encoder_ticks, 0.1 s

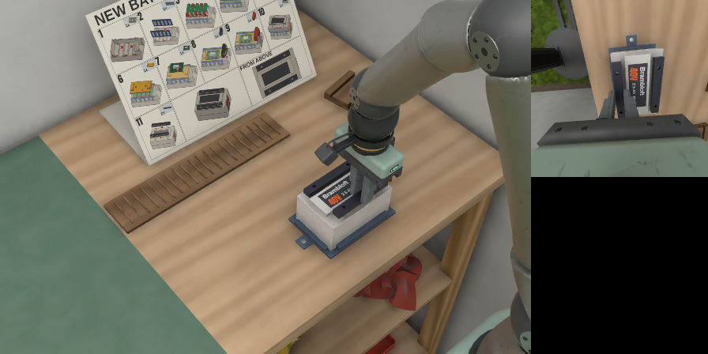R joints -9 19 -19 128 11 34 72, 424 -52 104, 0 0 -100, 100 1 0, 15. Torso joints 525. Base. Camera -104 582 1065, 51 -41 -75, -63 -78 0
1944,2267,1832,3502,2174,2439,2862,15,525,0,0,2048

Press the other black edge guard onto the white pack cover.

1947,2274,1835,3504,2179,2430,2858,0,525,0,0,2048
